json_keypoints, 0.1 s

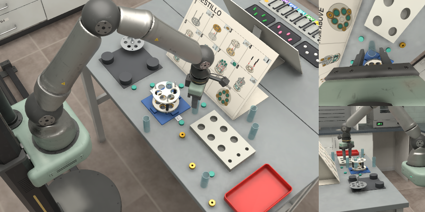R 519 -196 928, 0 0 -100, -82 -57 0, 44. Base. Camera -67 -767 2004, 35 47 -81, 81 -59 0
{"arm": {"points": [519.1, -195.5, 1048.2, 545.4, -177.5, 928.1, 492.6, -214.1, 928.3]}, "base": [0.0, 0.0, 0.000]}

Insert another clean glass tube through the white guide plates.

{"arm": {"points": [519.0, -195.5, 1048.2, 535.0, -184.5, 928.2, 503.0, -207.1, 928.2]}, "base": [0.0, 0.1, 0.000]}
